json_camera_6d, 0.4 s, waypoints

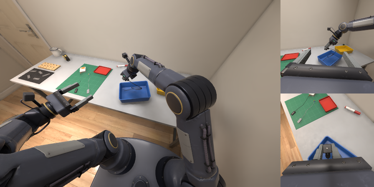R -105 -117 666, -44 20 88, 66 -58 47, 27. L -273 -12 444, 63 -57 54, 78 51 -37, 110. Camera 624, 0 -62 -78
{"right": {"position": [-0.105, -0.117, 0.666], "rotation": [-0.603, -0.788, -0.127, 0.665, -0.584, 0.466], "gripper": 0.027}, "left": {"position": [-0.273, -0.012, 0.444], "rotation": [0.063, -0.650, -0.757, 0.777, 0.508, -0.371], "gripper": 0.110}}

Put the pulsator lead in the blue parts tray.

{"right": {"position": [-0.096, -0.061, 0.726], "rotation": [-0.631, -0.774, -0.053, 0.674, -0.581, 0.455], "gripper": 0.001}, "left": {"position": [-0.273, -0.012, 0.444], "rotation": [0.064, -0.650, -0.757, 0.777, 0.508, -0.370], "gripper": 0.110}}
